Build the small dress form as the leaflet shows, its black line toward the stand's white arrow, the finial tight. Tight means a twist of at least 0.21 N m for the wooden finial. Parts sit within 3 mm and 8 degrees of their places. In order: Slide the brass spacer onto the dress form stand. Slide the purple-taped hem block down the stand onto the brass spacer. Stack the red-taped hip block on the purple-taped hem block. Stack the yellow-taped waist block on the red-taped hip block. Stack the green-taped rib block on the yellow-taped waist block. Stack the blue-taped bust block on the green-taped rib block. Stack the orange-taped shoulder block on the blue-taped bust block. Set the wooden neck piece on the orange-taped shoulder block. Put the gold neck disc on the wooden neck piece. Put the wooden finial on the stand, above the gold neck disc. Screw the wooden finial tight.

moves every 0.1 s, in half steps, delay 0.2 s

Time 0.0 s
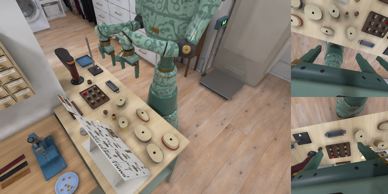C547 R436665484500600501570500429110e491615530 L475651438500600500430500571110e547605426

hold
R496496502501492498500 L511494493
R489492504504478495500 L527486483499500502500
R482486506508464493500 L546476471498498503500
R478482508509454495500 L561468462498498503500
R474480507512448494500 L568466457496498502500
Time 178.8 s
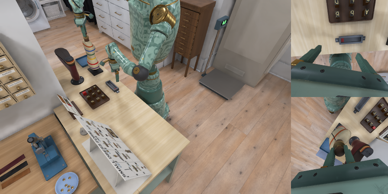C547 R384647543500600499488499401029e404575611 L443694480495600497459500591110e492642425

hold
hold
R500504503500502500524
hold
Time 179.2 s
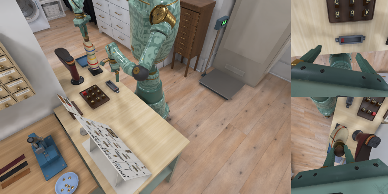C547 R384647543500600499469499405028e404575611 L443694480495600498459500591110e492642425

hold
hold
R501498498
hold
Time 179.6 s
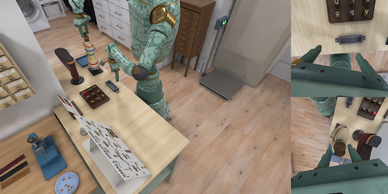C547 R384647544500600499468499405052e404575611 L442694480495600497459500591110e492642425

hold
hold
R502474501
R506448502500500500507
R527432511
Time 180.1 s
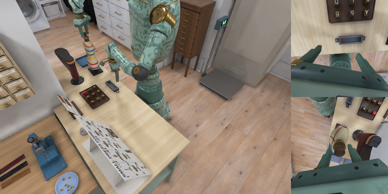C547 R384647543500600499468499405052e404575611 L442694480495600497459500591110e492642425

R550434524500500500508
R569450535
R580470538501500498506
R572482534
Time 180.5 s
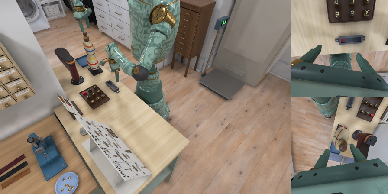C547 R391633546499600499468498405065e409567618 L442694480495600498459500591110e492642425

R553488524
R527494514
R511498506
hold
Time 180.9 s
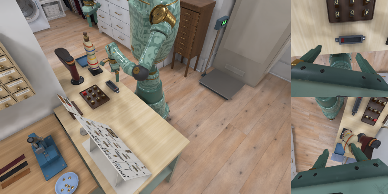C547 R404630553499600499469499405071e413565625 L443694480495600498459500591110e492642425

hold
hold
hold
hold
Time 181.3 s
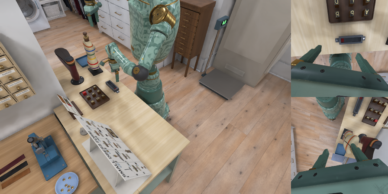C547 R404630553500600499469499405071e413565625 L442694480495600497459500591110e492642425

hold
hold
hold
hold
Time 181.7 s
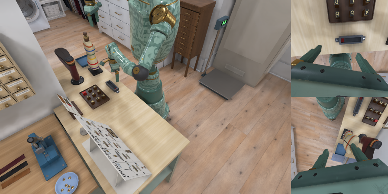C547 R404630553500600499469499405071e413565625 L442694480495600497459500591110e492642425

hold
hold
hold
hold
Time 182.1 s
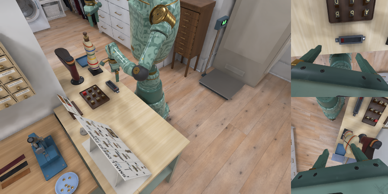C547 R404630553500600499469499405071e413565625 L442694480495600497459500591110e492642425

done
